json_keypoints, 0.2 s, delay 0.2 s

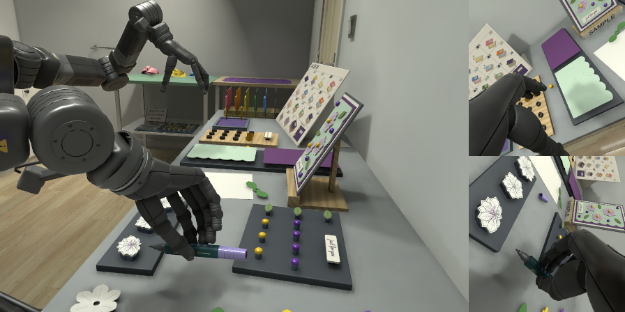R 589 -236 64, 46 -9 -88, 21 98 1, 11, tips 15 34 124, 21 59 126, 4 60 125, -13 53 122, -28 55 109. L 462 347 189, 0 0 -100, -100 0 0, 96, tips 15 12 123, 21 -106 124, 4 -106 125, -13 -107 122, -28 -104 102. Base. Camera 664 -625 325, -5 95 -32, 100 6 3
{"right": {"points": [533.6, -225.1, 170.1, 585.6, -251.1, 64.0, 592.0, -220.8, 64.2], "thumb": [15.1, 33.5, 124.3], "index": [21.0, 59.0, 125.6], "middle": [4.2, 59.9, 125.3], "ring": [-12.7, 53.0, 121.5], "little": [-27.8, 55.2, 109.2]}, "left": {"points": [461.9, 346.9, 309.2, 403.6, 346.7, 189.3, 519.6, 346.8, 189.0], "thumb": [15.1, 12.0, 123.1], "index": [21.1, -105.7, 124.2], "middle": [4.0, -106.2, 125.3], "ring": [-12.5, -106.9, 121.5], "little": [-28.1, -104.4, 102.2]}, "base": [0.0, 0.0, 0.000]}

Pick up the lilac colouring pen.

{"right": {"points": [573.1, -239.4, 153.6, 608.9, -257.4, 40.0, 613.5, -237.9, 40.1], "thumb": [16.4, 41.4, 122.3], "index": [20.3, 53.1, 123.8], "middle": [4.3, 58.6, 124.4], "ring": [-12.7, 53.5, 121.5], "little": [-27.7, 55.1, 109.2]}, "left": {"points": [461.6, 347.2, 309.3, 403.3, 347.0, 189.5, 519.3, 347.1, 189.2]}}
